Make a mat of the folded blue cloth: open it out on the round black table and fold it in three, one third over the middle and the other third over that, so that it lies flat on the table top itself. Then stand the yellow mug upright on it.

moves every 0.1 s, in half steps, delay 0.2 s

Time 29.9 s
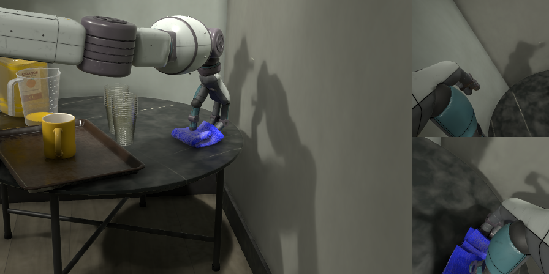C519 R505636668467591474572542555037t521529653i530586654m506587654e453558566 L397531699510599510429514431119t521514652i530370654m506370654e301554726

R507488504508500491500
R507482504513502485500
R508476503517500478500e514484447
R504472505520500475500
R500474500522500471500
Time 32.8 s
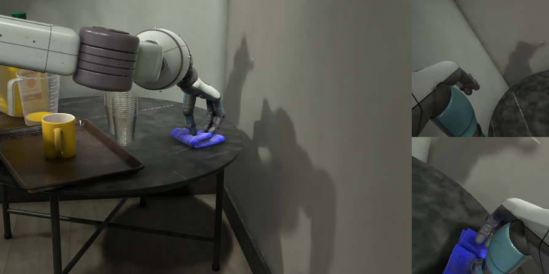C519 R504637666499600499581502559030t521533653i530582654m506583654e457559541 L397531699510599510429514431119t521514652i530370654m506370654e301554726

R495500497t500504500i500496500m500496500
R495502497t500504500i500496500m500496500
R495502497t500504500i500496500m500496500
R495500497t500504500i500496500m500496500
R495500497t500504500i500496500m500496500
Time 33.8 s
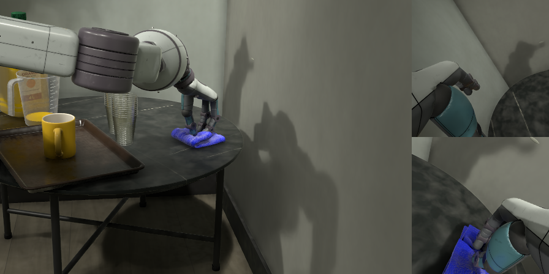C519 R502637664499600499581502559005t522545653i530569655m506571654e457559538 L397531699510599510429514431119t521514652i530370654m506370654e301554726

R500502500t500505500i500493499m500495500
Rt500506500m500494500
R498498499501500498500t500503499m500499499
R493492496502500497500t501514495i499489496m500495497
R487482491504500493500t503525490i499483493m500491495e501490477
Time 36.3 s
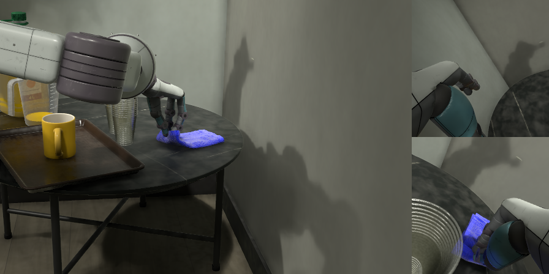C519 R480633649510599507577488563000t520549653i528560654m506563655e456557515 L397531699510599509429514431119t521514652i530370654m506370654e301554726

R492506494
hold
hold
hold
R490500493
R480498487502498497500
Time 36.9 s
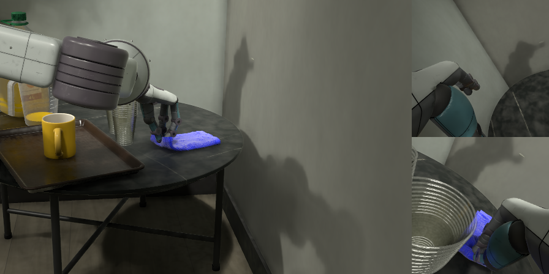C519 R477635646510599508576488564000t520549653i528560654m506563655e455559512 L397531699510599510429514431119t521514652i530370654m506370654e301554726

R477498484503496495500
R477500484
R487502491e499494487
R497500498502500501500
hold
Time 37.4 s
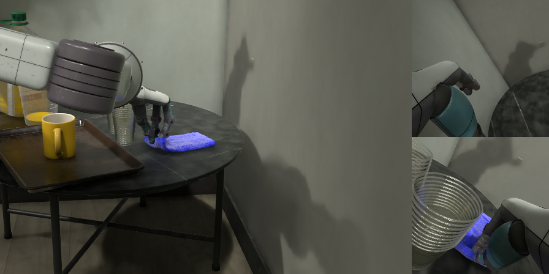C519 R472635643512599509575485565000t520549653i528560654m506563655e454560508 L397531699510599510429514431119t521514652i530370654m506370654e301554726

R500502500500500500500
hold
Rt504529488m500491495
Rt503519492i501492496m500498496
Rt502498498i501509500m500511499
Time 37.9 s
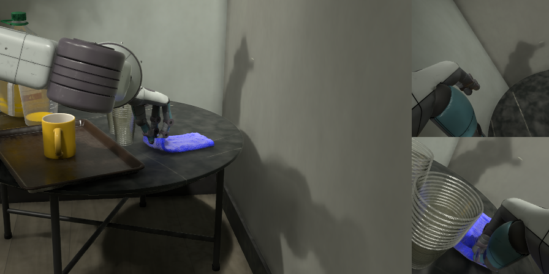C519 R472635643512599510575484565000t520549653i528560654m506563655e454559507 L397531699510599510429514431119t521514652i530370654m506370654e301554726

Rt501484501i501521501m501518500
Rt501479501m501518500
Rt500484501i500515500
Rt500494500m500504500
hold
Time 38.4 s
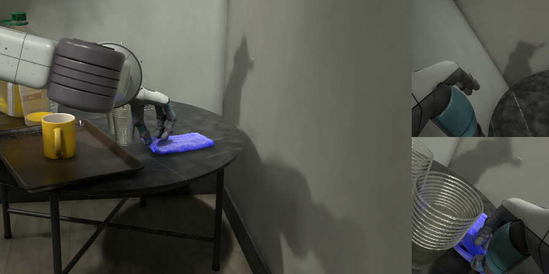C519 R472635643512599510575485565026t521535653i530580655m506582654e454559508 L397531699510599510429514431119t521514652i530370654m506370654e301554726

hold
R498498499
R498496499
hold
R498496499
R497494498
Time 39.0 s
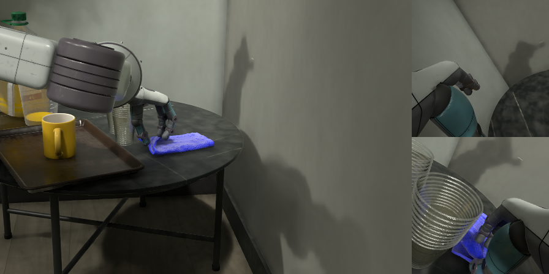C519 R472635643512599510575484565032t521532653i530584654m506584654e454559507 L397531699510599510429514431119t521514652i530370654m506370654e301554726

R497490498
R493480496500498500500
R493470496497494501500
R500464500495480504500
R512464508492464504500e502464489
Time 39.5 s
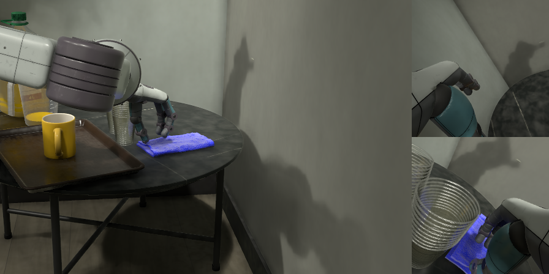C519 R471632642512599510574484565032t521532653i530584654m506584654e454558506 L397531699510599510429514431119t521514652i530370654m506370654e301554726

R520472513491452506500e504462501
R525480520490444508500e507462512
R526486522490442508500e510458524
R523492523494446506500e510470531
R523498523496448502500e508490534
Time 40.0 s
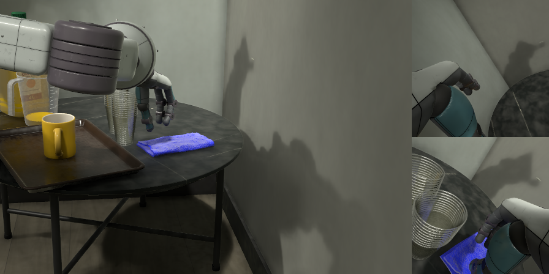C519 R474625645505600505548493588032t521532653i530584654m506584654e454549506 L397531699510599510429514431119t521514652i530370654m506370654e301554726

R522502522496448502500e508504539
R519506522497448501500e509512547
R518510524497446501500e507526551
R519508525497442501500e505542561
R521510526497436501500e504540580
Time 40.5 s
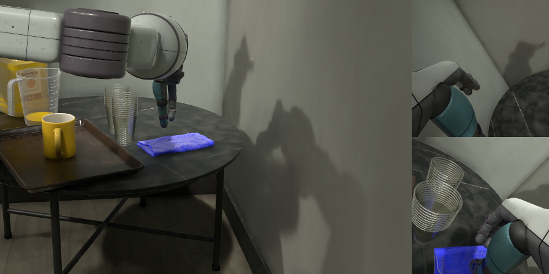C519 R479624650501600501499499600032t521532653i530584654m506584654e457547516 L397531699510599510429514431119t521514652i530370654m506370654e301554726

R518510524498442499500e505526583
R513508521498456499500
R508504510498474499500
hold
R500500500
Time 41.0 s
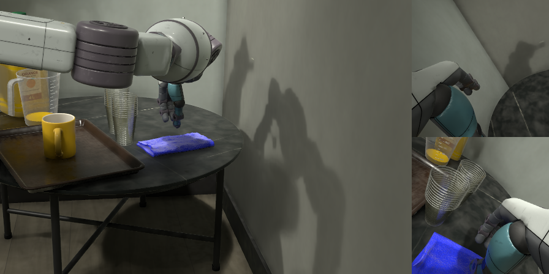C519 R484627657500600500449500586032t521532653i530584654m506584654e458555535 L397531699510599510429514431119t521514652i530370654m506370654e301554726

hold
hold
R496512502t500502500
R491524503500502500500t500505499i500498500m500499500
R487538505502504501500t500501500i500499500
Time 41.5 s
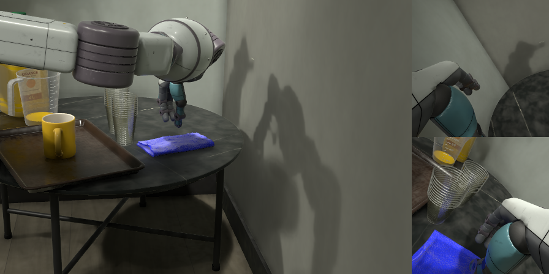C519 R484627657500600500446500584032t521532653i530584654m506584654e458556537 L397531699510599510429514431119t521514652i530370654m506370654e301554726

R488544507502506501500
R492540504
R496532502e498510503
R499520502e499504504
R500512500e501500503
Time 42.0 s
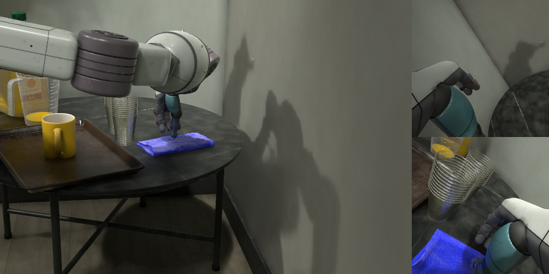C519 R481636659500600500449500586029t521534653i530583654m506583654e457561537 L397531699510599510429514431119t521514652i530370654m506370654e301554726

R500506500e500502500
hold
hold
hold
R500504500
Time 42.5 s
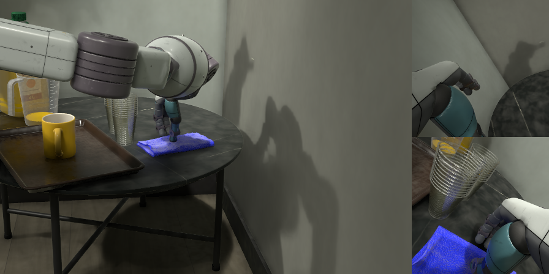C519 R481639659500600500449500586030t521533653i530583654m506583654e457561538 L397531699510599510429514431119t521514652i530370654m506370654e301554726

R500506500
R500506500
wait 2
R501504498t500503500i500498500m500497500
R502504497t500505500i500496500m500496500
R503504495m500496500
R502502494t500505500i500496500m500495500
R501502496t500504500i500496500m500496500
R502504497t500504500i500496500m500495500
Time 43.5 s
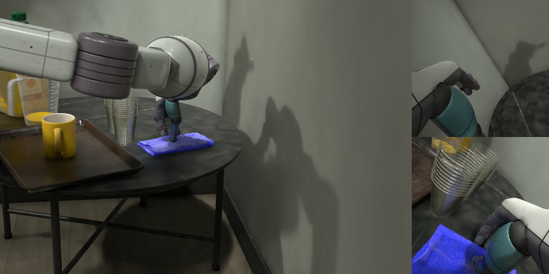C519 R482639658500600500449500586021t521537653i530579654m506579654e457561537 L397531699510599510429514431119t521514652i530370654m506370654e301554726

R503502495t500505500i500496500m500495500
R503502495t500505500i500496500m500495500
R502502497t500504500i500496500m500495500
R502502497t500505500i500495500m500495500
R502502497t500505500i500495500m500495500
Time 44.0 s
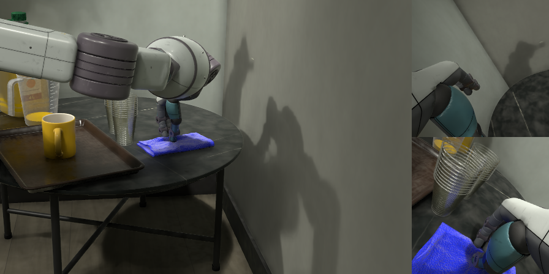C519 R482639657500600501449500586008t521544653i530573655m506571654e457561536 L397531699510599510429514431119t521514652i530370654m506370654e301554726

Rt500505500i500495500m500495500
Rt500506500i500494500m500495500
Rt500507499i500493499m500494499
Rt500502499i500492499
R501502498t500511497i500493498m500497498
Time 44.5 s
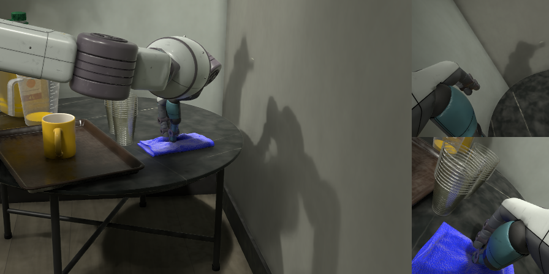C519 R483639656500600501449499586000t522547655i530568656m506565655e457561536 L397531699510599510429514431119t521514652i530370654m506370654e301554726

R501496498t501522493i499487495m500494497
R501488498502500501500t503533488i499481491m501490495
R501474496503500502500t504536486i499480491m501489495
R503462492503500502500
R508454488505500503500e502482479
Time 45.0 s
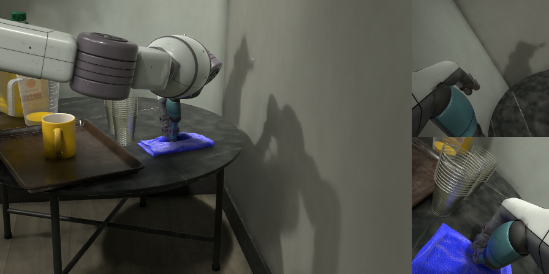C519 R483637656499600501449499586000t522548655i532566656m506563655e457561535 L397531699510599510429514431119t521514652i530370654m506370654e301554726

R509454487507500504500i490483492e501482477
R509464487507500504500i490484493
R505476489505500503500i491483492
R502490494i494481492
R501498498i496480491
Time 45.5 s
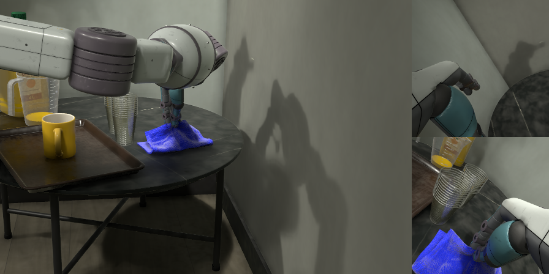C519 R485626653496600507449492586000t521551654i534564655m505563655e457558530 L397531699510599510429514431119t521514652i530370654m506370654e301554726

hold
hold
hold
R500500500
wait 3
R506496492
R512490479500502500500
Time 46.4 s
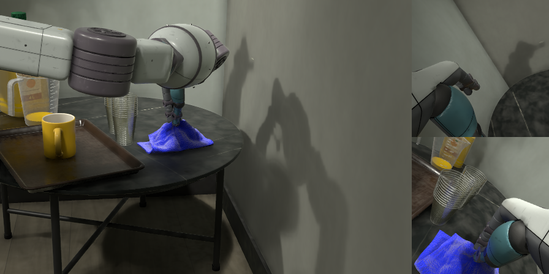C519 R485625653496600507449492586000t520550654i526566655m505563655e457558529 L397531699510599510429514431119t521514652i530370654m506370654e301554726

R520486463502506501500
R526488447502508501500e497490455
R530502438502508501500e495494451
R531516436501508503500e490504450
R529534435501510503500e491506453
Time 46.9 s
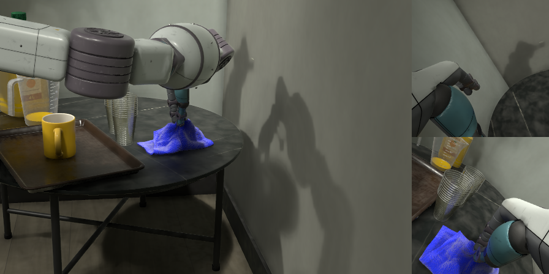C519 R489623645496600508452491587000t520550654i526566655m505563655e457556522 L397531699510599509429514431119t521514652i530370654m506370654e301554726

R527544439501510503500
R524548446500508500500
R521546454500506500500t505532486
R513536466
R510522478
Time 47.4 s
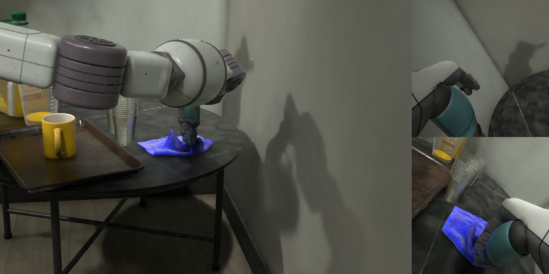C519 R497632629495599509460490591000t520550654i526566655m505563655e454559510 L397531699510599510429514431119t521514652i530370654m506370654e301554726

R505508489
R502502497
hold
hold
hold
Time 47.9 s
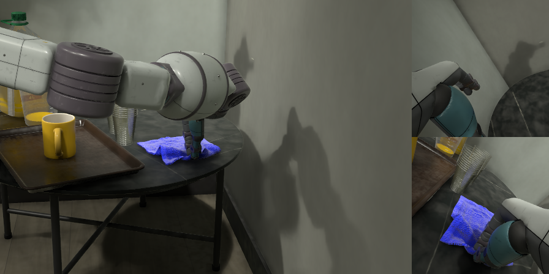C519 R499637623495599509461490592000t520550654i526566655m505563655e453561507 L397531699510599510429514431119t521514652i530370654m506370654e301554726

hold
hold
R500500500
hold
R506498499500490500500
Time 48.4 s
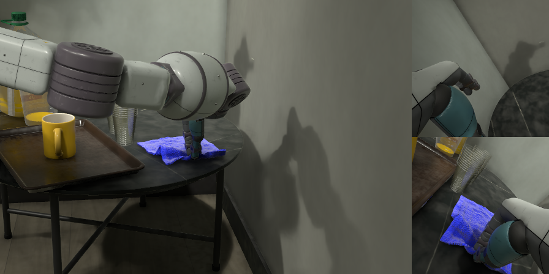C519 R499637623495599509461490592000t520550654i526566655m505563655e453561507 L397531699510599510429514431119t521514652i530370654m506370654e301554726

R511496498501480498500
R515496496501470496500
R518498495501462496500e510498550
R518496495501464498500
R514496497501472498500
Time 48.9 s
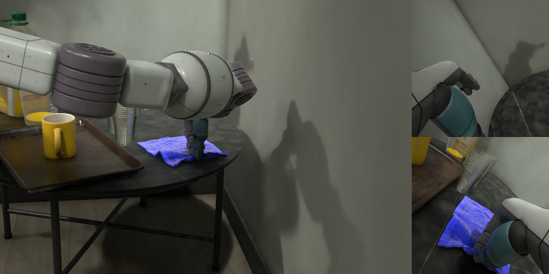C519 R501637622495599509449490585000t520550654i526566655m505563655e454562512 L397531699510599510429514431119t521514652i530370654m506370654e301554726

hold
R501500498498496499500
hold
hold
R499500502
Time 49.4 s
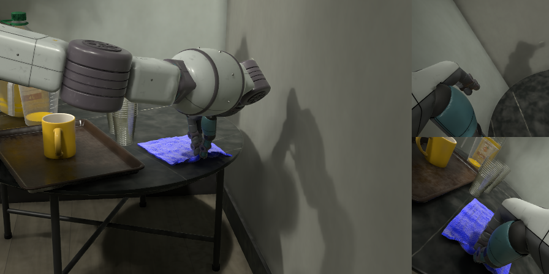C519 R504636621495599509432490573000t520550654i526566655m505563655e456562520 L397531699510599510429514431119t521514652i530370654m506370654e301554726

Rt505531487i503479491m502491495
Rt504517493i503489495m501500497
Rt501496498i501507498m500512500
Rt499484499i498515500m500519501
Rt500481500i499517500m500515500
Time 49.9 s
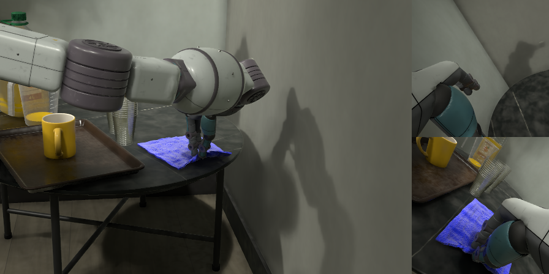C519 R504636622495599509432490573000t522550654i532568656m506565654e456562520 L397531699510599510429514431119t521514652i530370654m506370654e301554726

Ri500512500m500510500
Rt500495500i500503499m500503499
Rm500501500
hold
R503498499t500501500
hold
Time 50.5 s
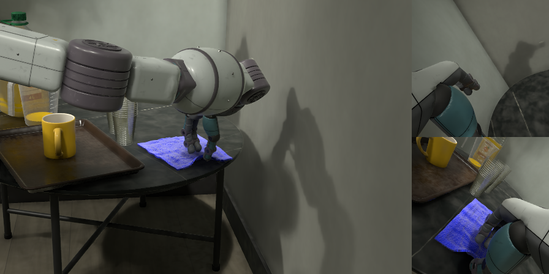C519 R504636622495599509432490573031t521532653i530583654m506583654e456562520 L397531699510599510429514431119t521514652i530370654m506370654e301554726

R500498500
R499496502
R500486500
R499476502498502499500
R492466512497506498500
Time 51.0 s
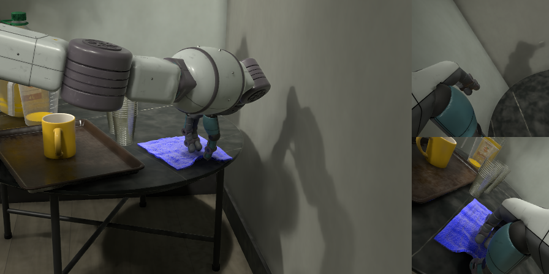C519 R504635622495599509432490573030t521533653i530583654m506583654e456562521 L397531699510599510429514431119t521514652i530370654m506370654e301554726

R483462529494512498500
R467466553492518497500e504474501
R455478571491520496500
R447490582491518496500
R443502585493514496500
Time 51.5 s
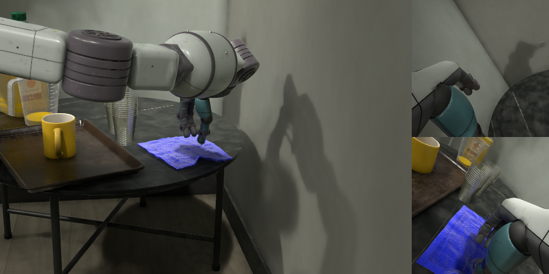C519 R499627630498600504440496580030t521533653i530583654m506583654e456557520 L397531699510599510429514431119t521514652i530370654m506370654e301554726

R443508585495510497500e506494545
R450508575495508497500e504492544
R462506556e503496536
R476506532499502497500
R491502513501502498500
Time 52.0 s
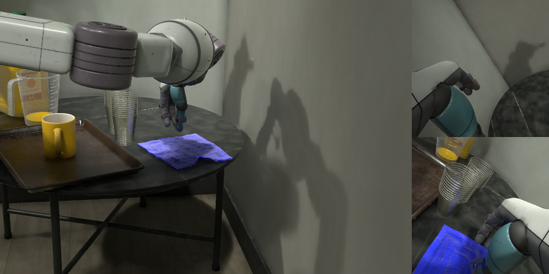C519 R484627651502600497449504586030t521533653i530583654m506583654e458555530 L397531699510599510429514431119t521514652i530370654m506370654e301554726

L500500500
R500500500
hold
R499504502t500501500i500499500m500498500
R496512507500498500500t500503500m500499500 L500500500
R491524513498496499500t500499500i500501500
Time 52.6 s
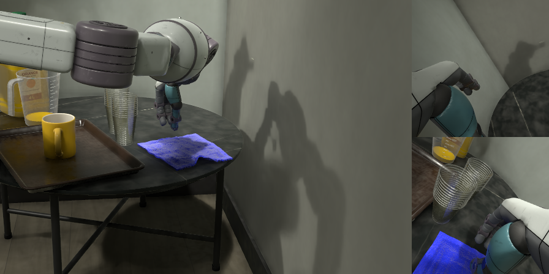C519 R482628654502600497450504587030t521533653i530583654m506583654e458555533 L397531699510599510429514431119t521514652i530370654m506370654e301554726

R487540520498496499500t500501500i500501500
R487546520498496499500t500505499i500497500m500498500
R494542513t501511498i499493499m500496499
R498532506t500499500i500499500m500499500
R500520500m500501500
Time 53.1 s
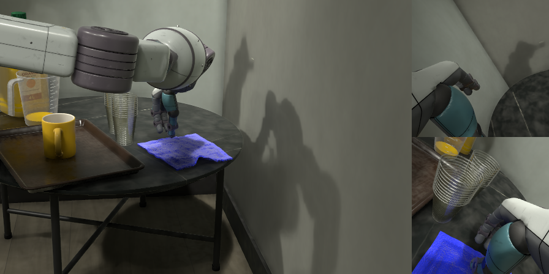C519 R480636658503600496448505585027t521535653i530583654m506582654e457559537 L397531699510599510429514431119t521514652i530370654m506370654e301554726

R500510500e500496500
Rt500496501
Rt500497501i500503501
hold
R499508497i500504502
